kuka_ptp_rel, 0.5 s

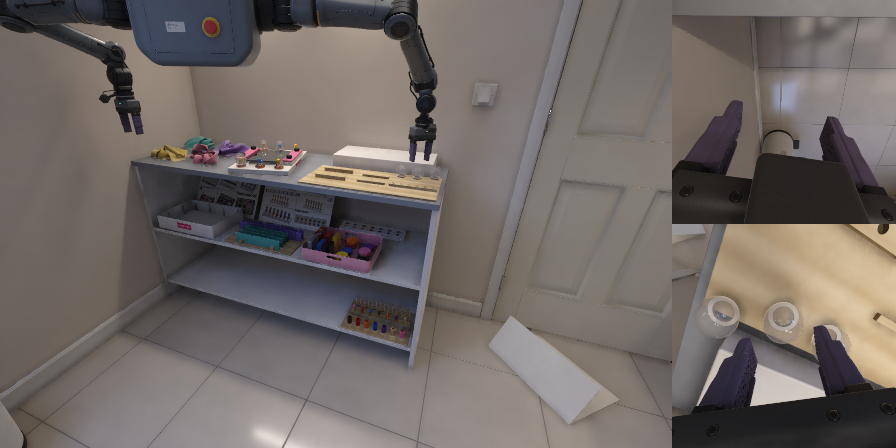R joints 88 99 -130 73 -49 12 52, 175 -740 913, 0 0 -100, -28 96 0, 55. L joints 84 89 -108 121 -69 -12 87, 301 450 991, 0 0 -100, -53 -85 0, 76. Torso joints 711. Base. Camera -1108 -375 1239, 90 -2 -44, -2 -100 1

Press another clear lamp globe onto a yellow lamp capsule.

R: PTP_REL {A1 -11.26, A2 -7.46, A3 -3.51, A4 -3.75, A5 14.29, A6 6.00, A7 8.53}
L: PTP_REL {A1 -0.04, A2 -0.03, A3 -0.04, A4 -0.04, A5 0.08, A6 -0.03, A7 -0.02}
